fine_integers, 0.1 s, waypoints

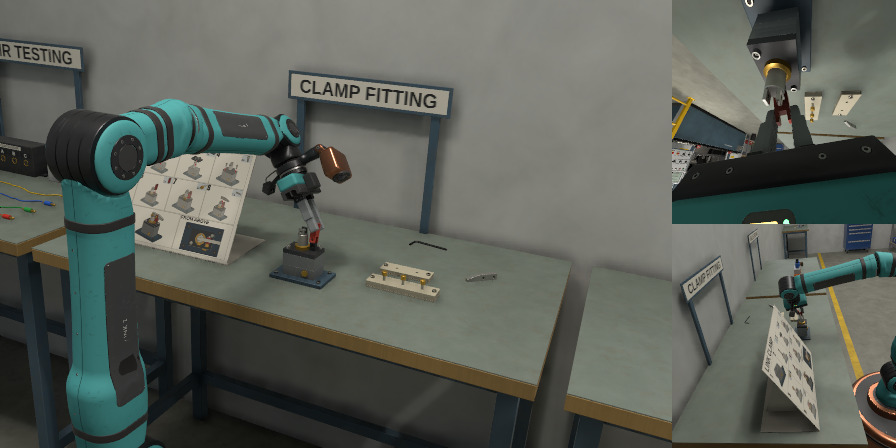R 563 -144 988, -20 -57 -80, 97 -1 -24, 19. Camera -683 -714 1482, 87 36 -34, 40 -91 5
56316,-14353,98791,18884,20104,-8475,1931

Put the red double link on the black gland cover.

56051,-14343,98721,18886,19914,-8164,0
